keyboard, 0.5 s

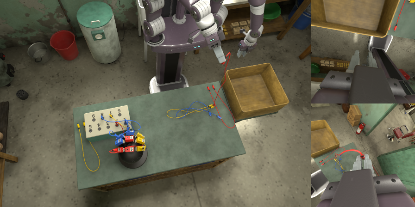R 291 785 565, 50 67 -55, -20 -53 -82, 11. L 578 1195 896, -2 100 0, -98 -2 -19, 26. Base. Camera 1446, 1 91 41, 100 -1 0

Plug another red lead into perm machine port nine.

R> x11
